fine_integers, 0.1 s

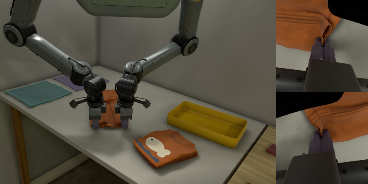R 96 -36 15, 23 -2 -97, 97 -8 23, 5. L 110 91 15, 22 -2 -98, -97 8 -22, 5. Base. Camera -877 160 612, 89 -23 -40, -22 -97 6
9606,-3600,1475,21841,20000,2239,497,10962,9074,1461,-20166,21957,-2478,521,0,0,0

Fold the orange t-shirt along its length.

9630,-3689,1281,21841,19998,2194,681,10936,9174,1262,-20170,21965,-2448,662,1,-2,0
